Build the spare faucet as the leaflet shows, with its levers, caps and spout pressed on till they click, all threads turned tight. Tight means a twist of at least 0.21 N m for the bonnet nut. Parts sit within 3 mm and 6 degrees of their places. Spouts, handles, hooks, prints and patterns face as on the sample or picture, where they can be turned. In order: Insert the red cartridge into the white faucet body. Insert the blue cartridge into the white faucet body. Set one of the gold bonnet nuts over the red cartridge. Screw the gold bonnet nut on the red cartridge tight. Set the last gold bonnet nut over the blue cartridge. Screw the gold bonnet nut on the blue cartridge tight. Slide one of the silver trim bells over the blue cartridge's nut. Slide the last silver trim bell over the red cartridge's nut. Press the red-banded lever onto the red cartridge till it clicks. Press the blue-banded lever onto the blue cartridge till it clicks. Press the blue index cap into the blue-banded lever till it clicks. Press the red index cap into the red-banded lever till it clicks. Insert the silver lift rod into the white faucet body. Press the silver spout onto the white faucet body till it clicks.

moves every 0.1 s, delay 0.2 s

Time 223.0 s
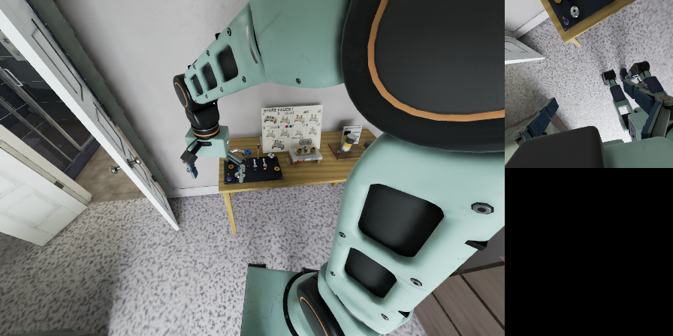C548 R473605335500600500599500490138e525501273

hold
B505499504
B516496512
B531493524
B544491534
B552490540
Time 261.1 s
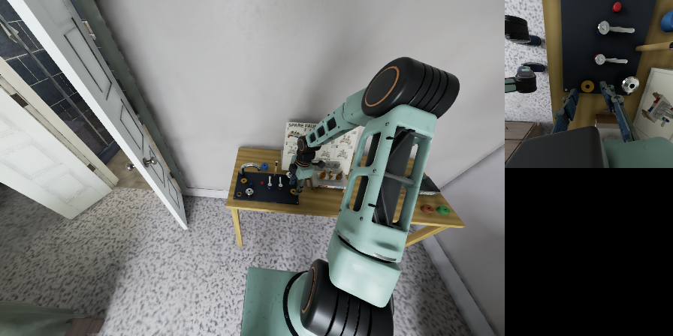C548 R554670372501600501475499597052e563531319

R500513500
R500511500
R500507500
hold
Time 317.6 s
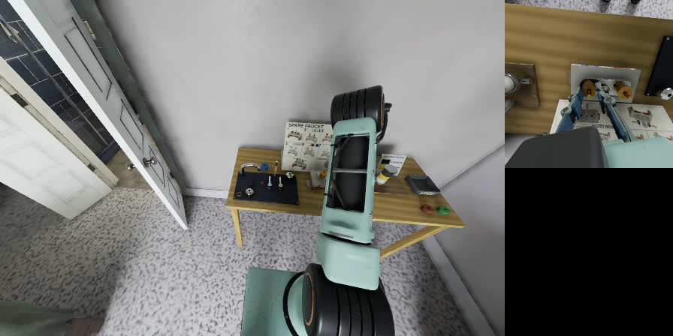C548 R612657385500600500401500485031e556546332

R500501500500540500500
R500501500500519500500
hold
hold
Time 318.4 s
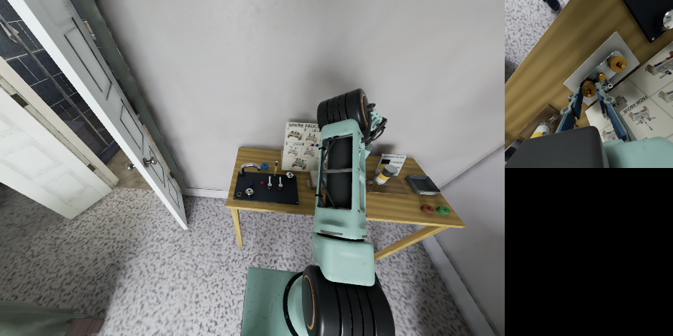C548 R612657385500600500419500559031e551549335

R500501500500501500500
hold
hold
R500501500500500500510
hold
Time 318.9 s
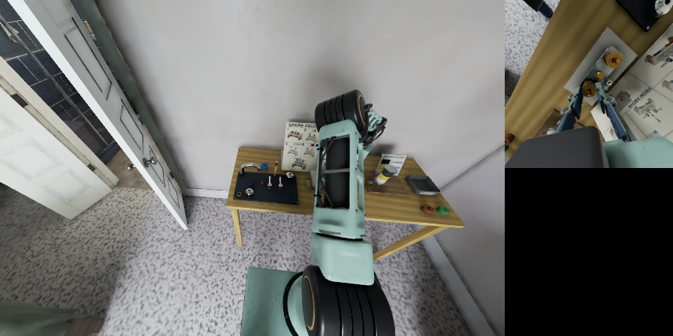C548 R612657385500600500426500568031e550550335

hold
hold
R499500500500498500500
R499500500500492500500
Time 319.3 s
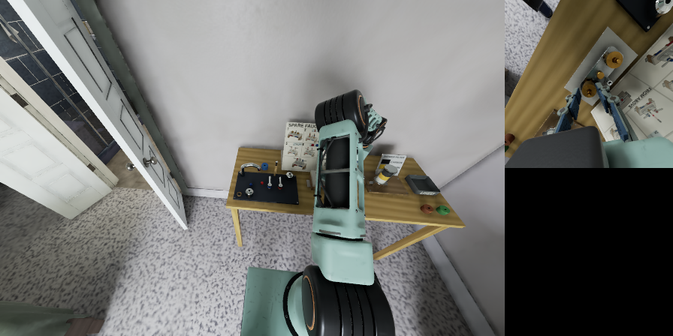C548 R612657385500600500426500568040e550550335

R499500500500484500500
R500500500500476500500
R500500500500469500500
R500500500500459500500
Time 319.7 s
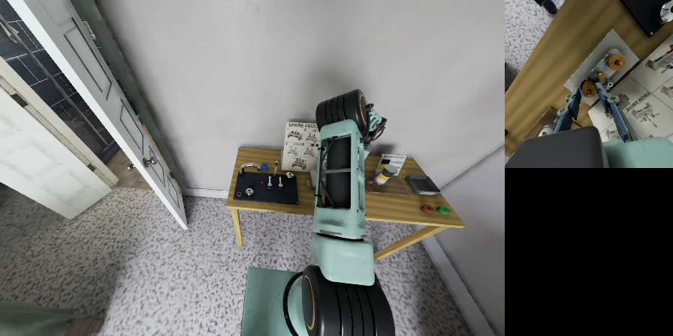C548 R612658385500600500416501554040e551549334

R500500500500451500500
R500500500500447500500
R500500500500446501500
R499500500500447501500
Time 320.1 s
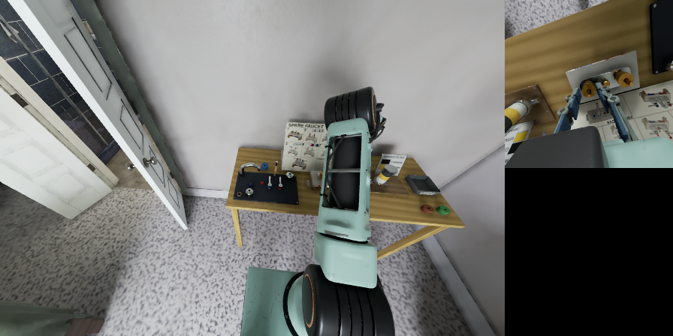C548 R612658385501600499400501502040e554547333

R500500500501446500500
R500500500501446500500
R500500500500447501500
R500500499500447501500
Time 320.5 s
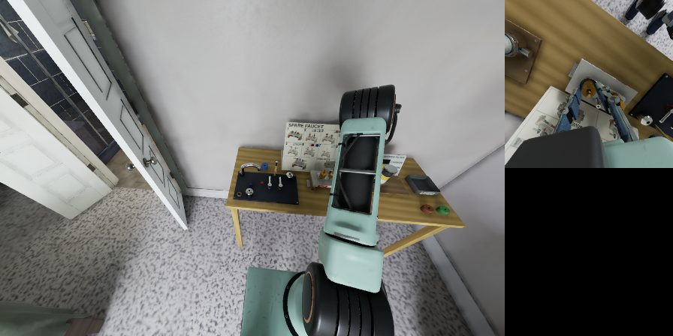C548 R612658385501600500439501421040e561543329

R500499500500447500500
R500499500500447500500
R500500500500446500500
R501500500500447500500
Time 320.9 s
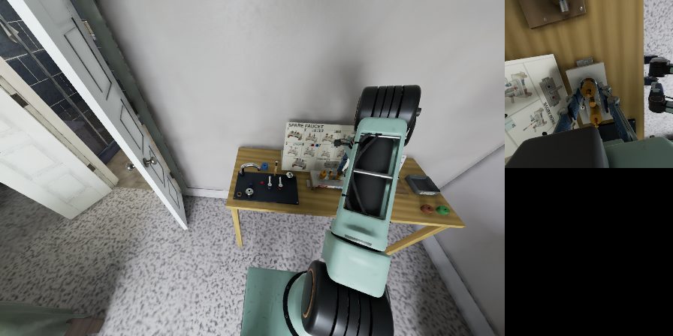C548 R612658385501600499505499400041e565542326

R500500500500447500500
R500500500500446501500
R500500500500447501500
R500500500500446500500
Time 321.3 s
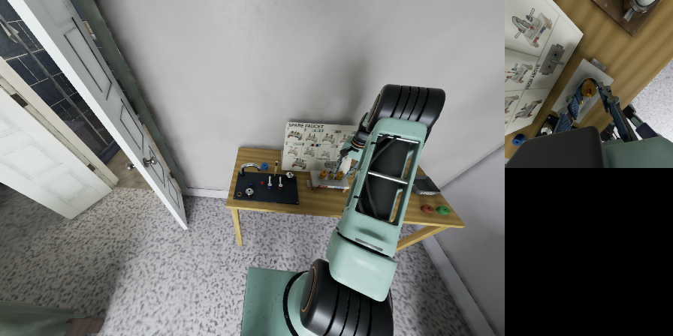C548 R612658385501600499577499436041e571541323

R500500500500447500500
R500499500500446500500
R501500500500446500500
R500500500500447500500
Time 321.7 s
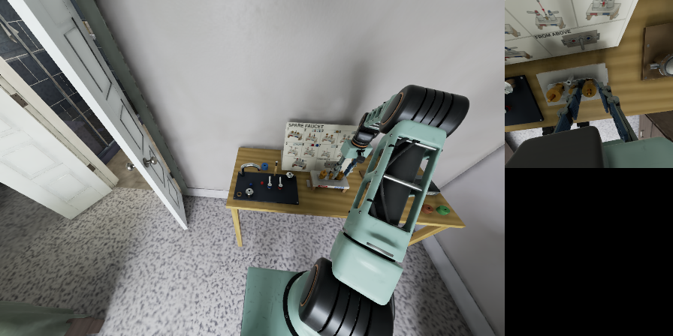C548 R612658385501600499597499522041e579541319

R500500500500446501500
R500500500500446501500
R500500500500446500500
R500500500501446500500
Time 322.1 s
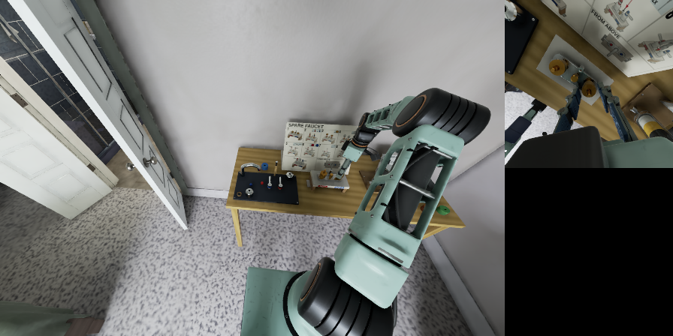C548 R612657385501600499559500581041e583542316

R500500500501447500500
R500500500500447500500
R499500500500447500500
R500500500500456500500
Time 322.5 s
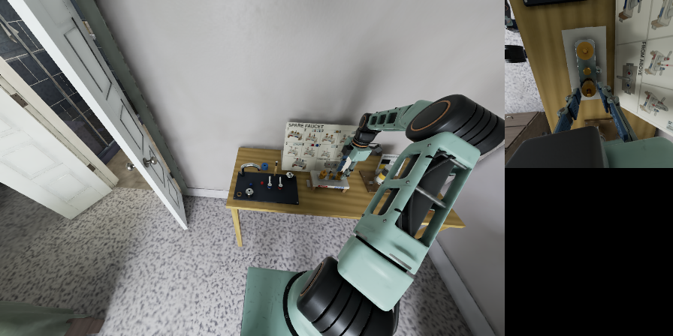C548 R612658385501600500481500598041e589543313

R501500500500466500500
R500500500500481500500
hold
hold
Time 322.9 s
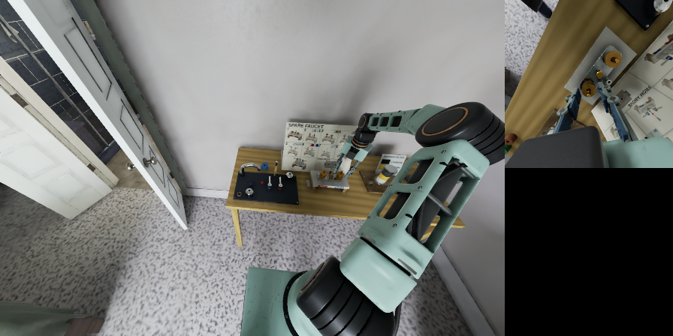C548 R612658385501600500424501565041e593546310

R500500500500500500479
hold
hold
hold
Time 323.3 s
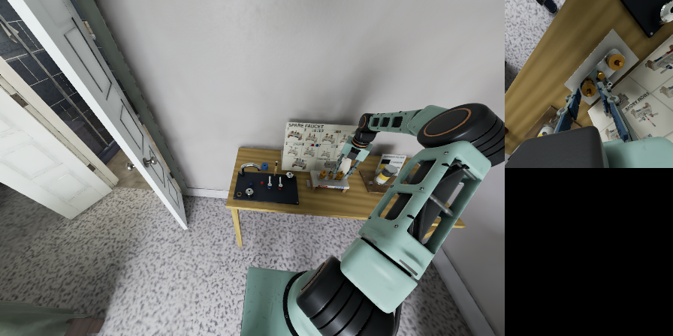C548 R612657385501600500420501560035e594546310

hold
hold
R500500500500502500500
R500500500500513500500
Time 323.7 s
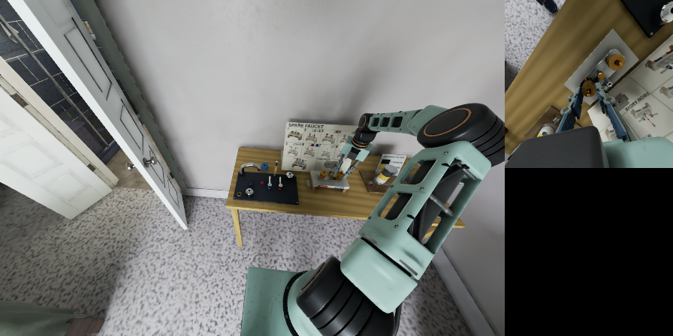C548 R612657385501600500420501560031e594546310

R500500500500527500500
R500501500500539500500
R500501500500547500500
R500501500500550500500
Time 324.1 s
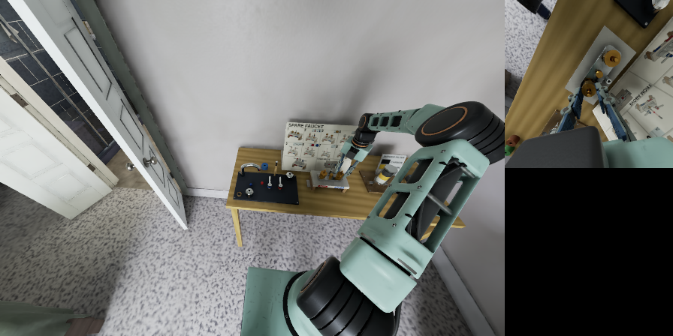C548 R612657385501600500441501581031e591545312

R500501500500551500500
R500501500500551500500
R500501500500551500500
R500501500500552500500
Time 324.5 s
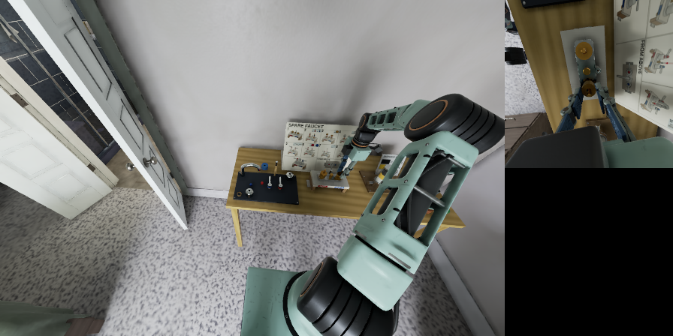C548 R612657385501600499513500599031e586542315

R499501500500551500500
R499501500500552500500
R500501500500551500500
R500501500499551500500
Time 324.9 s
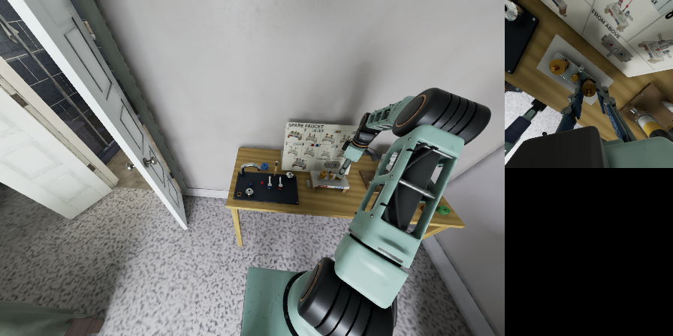C548 R612657385501600500573500568031e581541317

R500501500499551500500
R500501500499551500500
R500501500500551500500
R500501500500552500500
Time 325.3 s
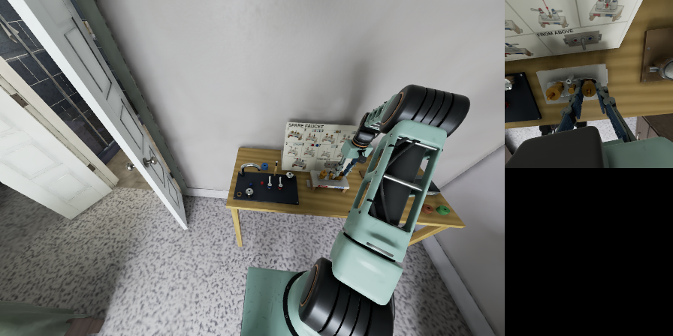C548 R612657385501600500600499496031e576541320

R500501500500552500500
R500501500500552500500
R500501500500552500500
R500501500500552500500
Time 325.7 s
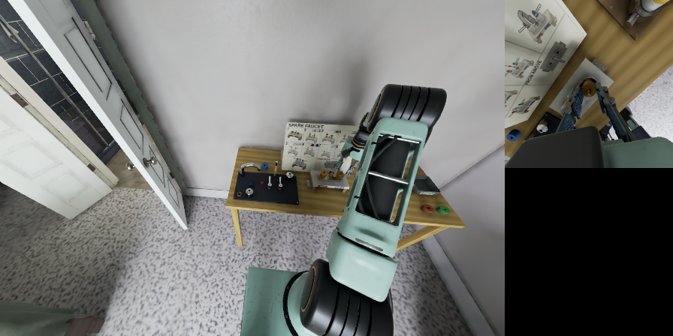C548 R612657385501600500561499421031e568541324

R500501500500552500500
R500501500499551500500
R500501500500551500500
R500501500500551500500
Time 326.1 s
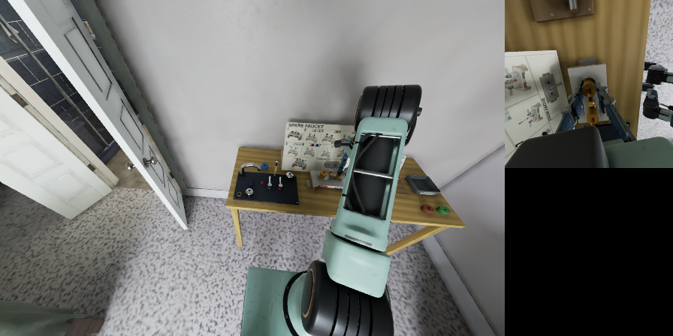C548 R612657385501600500496500400031e564542327

R500502500499551500500
R500502500499552500500
R500502500499552500500
R500502500499551500500
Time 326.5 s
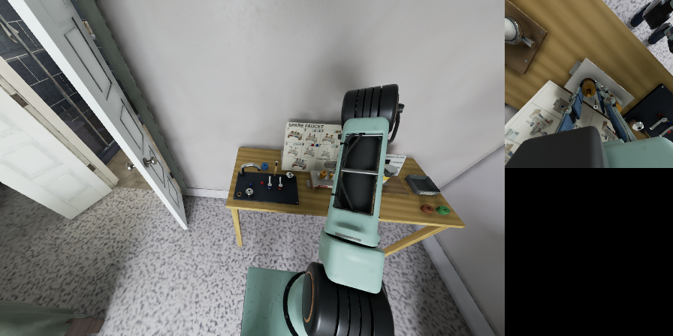C548 R612657385501600500427500432031e559544330

R500502500499551500500
R500502500499552500500
R500502500500548500500
R500502500500530500500
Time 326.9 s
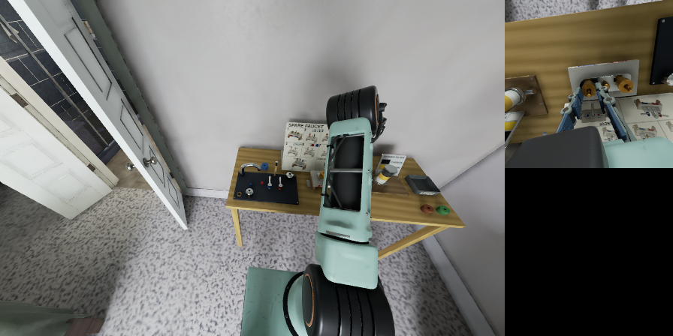C548 R612657385501600500401501514031e552548334

hold
hold
hold
R500502500500513501500
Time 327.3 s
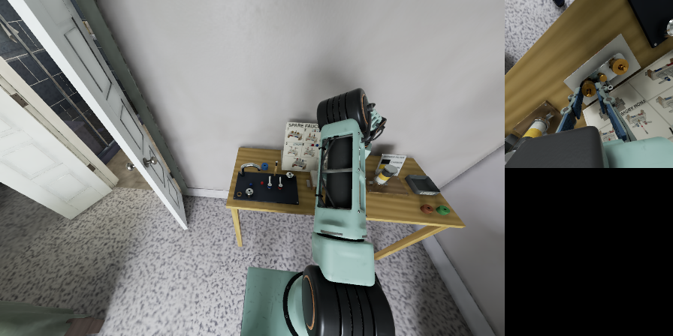C548 R612657385501600500413501548031e551549335

R500502500500524501500
R500502500500517500500
hold
hold
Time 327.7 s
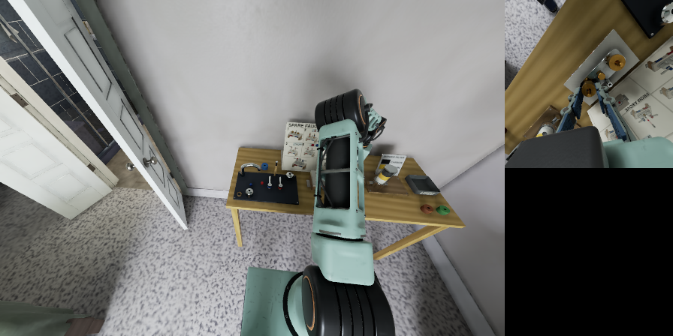C548 R612657385501600500423501564031e550550335

R500502500500500501511
hold
R500502500500499500500
hold
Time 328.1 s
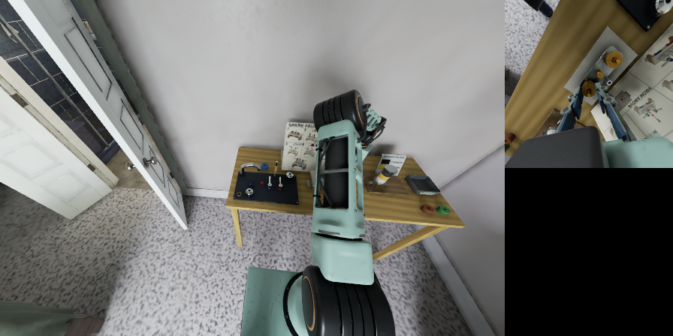C548 R612657385500600500427501568037e550551335

R500499500500498500500
R500499500500492500500
R500500500500484500500
R500500499500477500500
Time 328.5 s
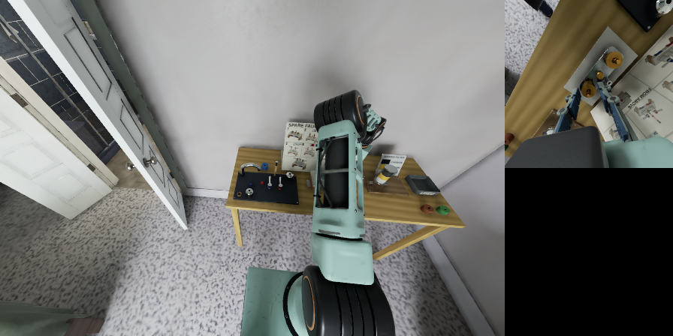C548 R612658385501600500426501567042e550551335

R500500500500471500500
R500500500500461500500
R500500500500453500500
R500499500500450500500
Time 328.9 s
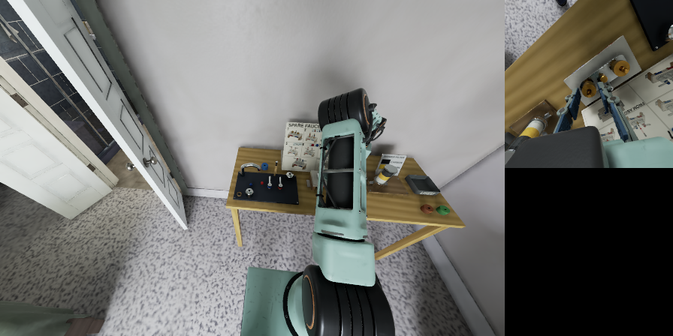C548 R612658385501600499408501539042e551549334

R500500500500449500500
R500500500500449501500
R500500500500449501500
R500500500500450500500
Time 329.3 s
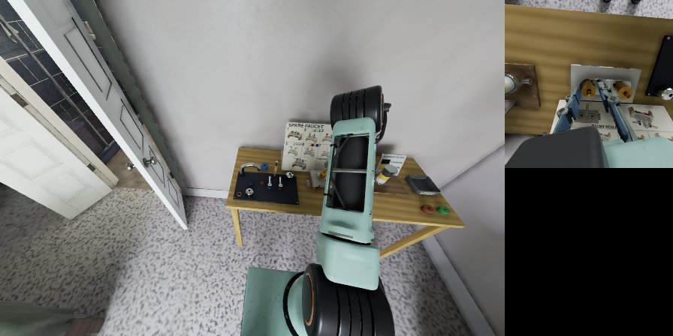C548 R612658385501600499406501466042e556546331

R500499500501450500500
R500499500501449500500
R500500500500449500500
R499500500499449500500
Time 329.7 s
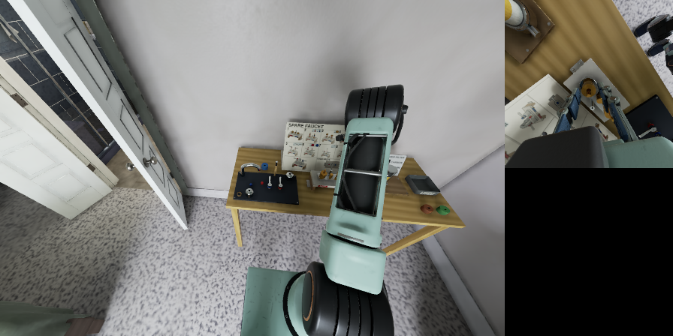C548 R612658385501600499456500410042e561543328

R500500500500449500500
R501500500500450501500
R500500500500449501500
R500500500500449500500
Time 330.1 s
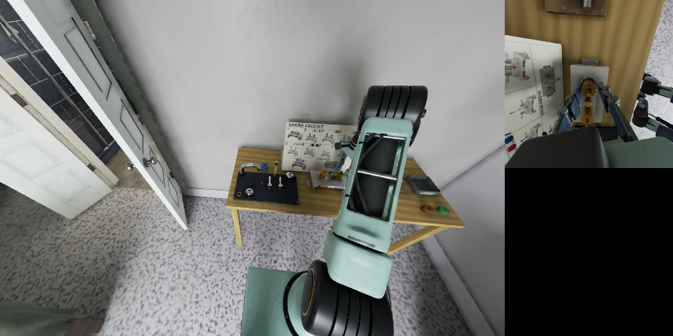C548 R612657385501600499532499405042e567541325

R500500500500450500500
R500500500500449500500
R500500500500450500500
R500499500500458500500
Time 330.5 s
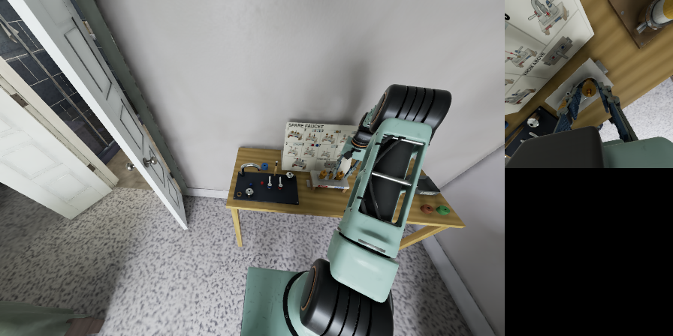C548 R612658385501600499593499464042e574541321

R500500500500468501500
R500500500500483501500
R500500500500494500500
hold
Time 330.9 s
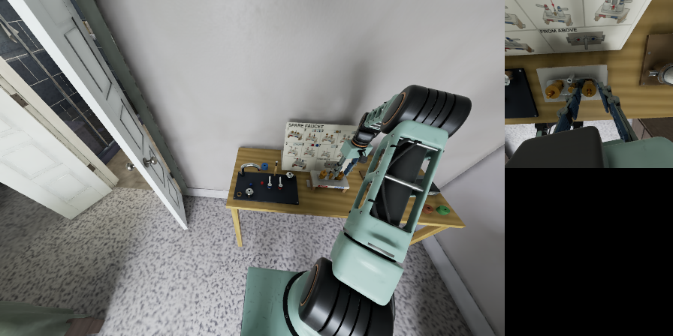C548 R612657385501600499599500517042e577541319

hold
R500500500500501500479
hold
hold
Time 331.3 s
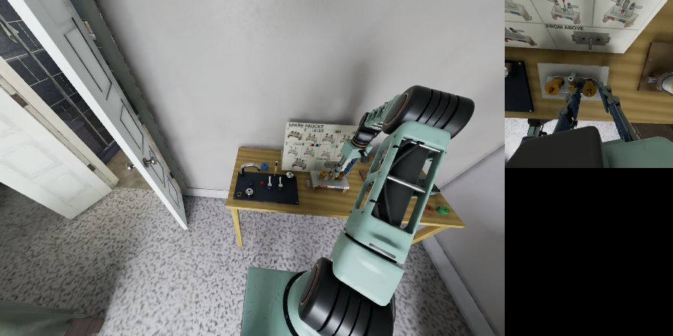C548 R612657385501600499597500523042e578541319

hold
hold
hold
R500500500500502500500
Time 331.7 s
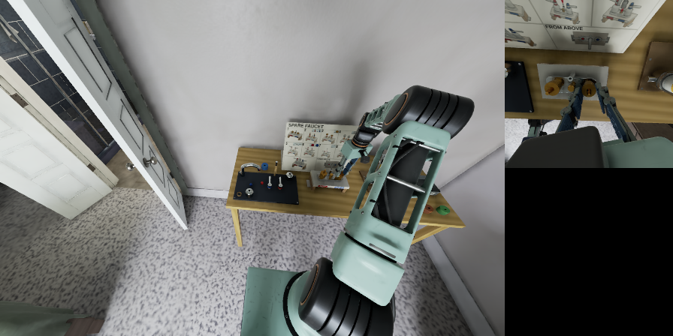C548 R612657385501600499598499522031e578541319

R500500500500512500500
R500500500500525500500
R500500500500537500500
R500501500500545500500
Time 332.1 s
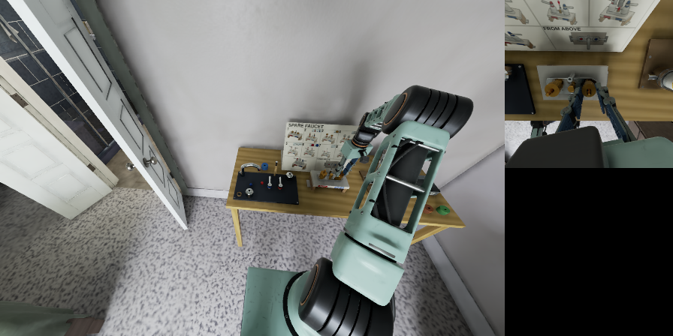C548 R612657385501600499599499514031e577541320

R500501500500548500500
R499501500500548500500
R499501500500549500500
R499501500500549500500
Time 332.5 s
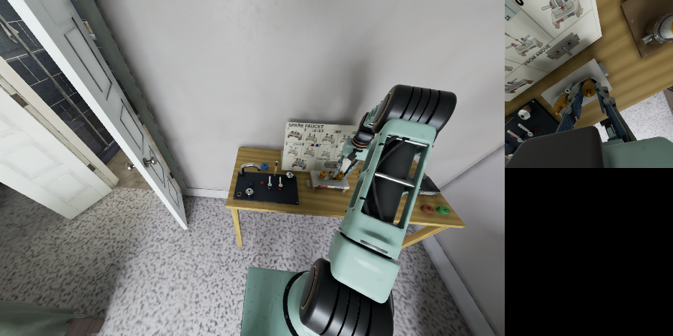C548 R612657385501600499588499453031e573541322

R499501500500550500500
R499501500500548500500
R499501500500548500500
R499501500500549500500
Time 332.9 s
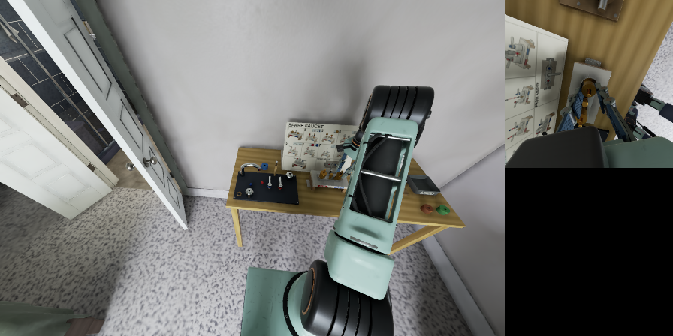C548 R612657385501600500532499405031e567541325

R499501500499549500500
R499501500499549500500
R499501500499548500500
R499501500499547500500
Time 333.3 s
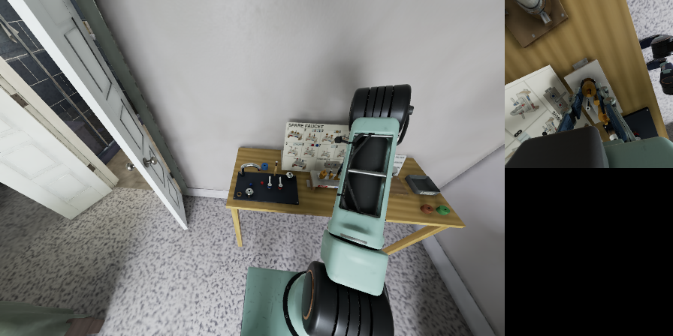C548 R612657385501600500451500413031e560543329

R500501500500542500500
R500501499500533500500
R501501498500521500500
hold
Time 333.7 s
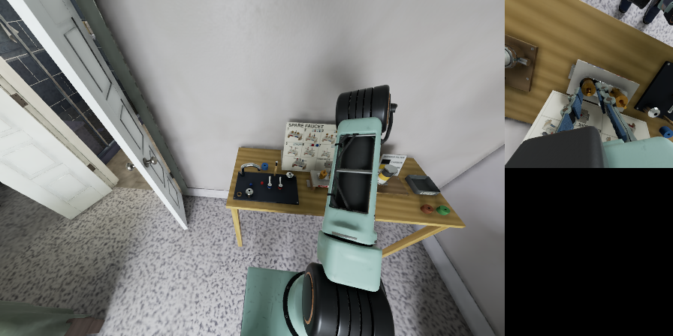C548 R612657385501600500412500453032e557545331

hold
R500501499499502500516
hold
hold
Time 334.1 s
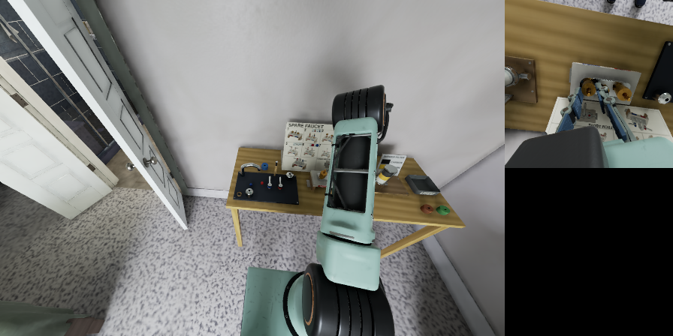C548 R612657385501600500405501468031e556546331

hold
hold
hold
R500493500
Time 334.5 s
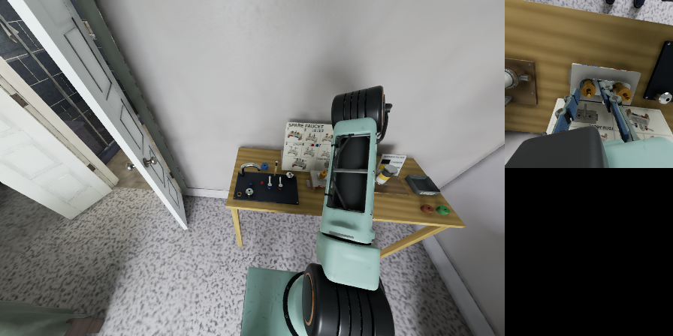C548 R612658385501600499405500470047e556546332

R498485500500499500500
R492476501500496500500
R483471503500493500512
R470476505500488500500
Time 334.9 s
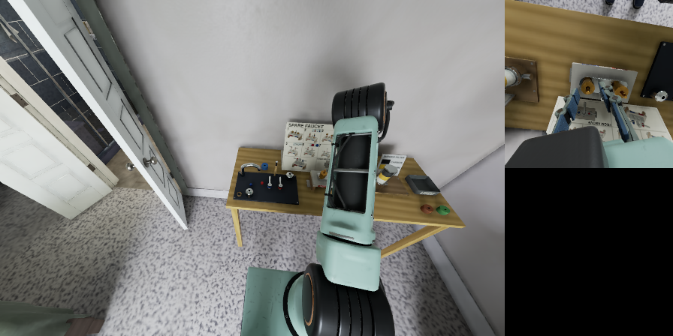C548 R611653385501600499405500469047e555544331

R460488507500484500500
R455500508500483500500
R454506508500482500500
R454511508500482500500
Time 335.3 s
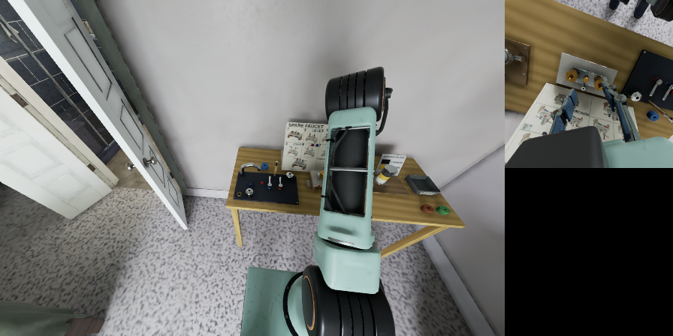C548 R597645388501600500413501451059e548536327

R454513509500482500500
R454515508499482500500
R454516508500482500500
R455518507500482501500
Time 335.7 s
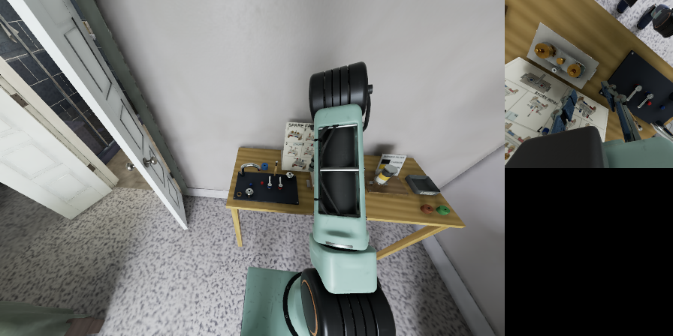C548 R577650391501600500430501429059e539534326

R457520507500483501500
R465523507500486500500
R476523504500491500500
R486518502500495501500
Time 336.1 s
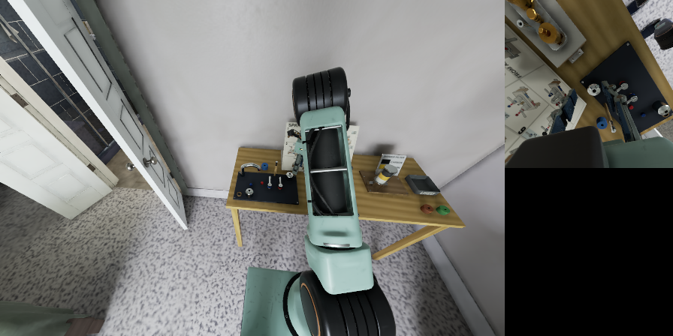C548 R558658395501600500451500413059e531537328

R495512501500498500500
R499506500
hold
R500500500
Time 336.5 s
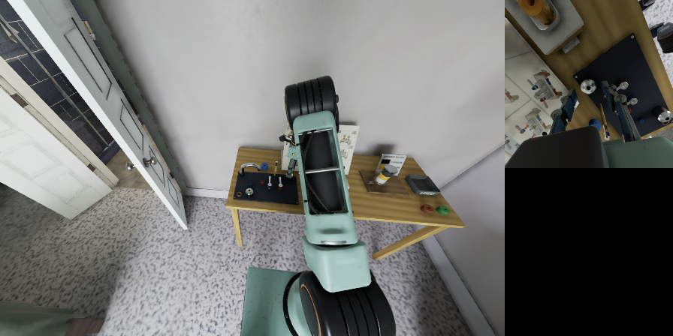C548 R552666396502600499458500409059e528541331

hold
hold
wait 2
R500505501501500501500
R500511501
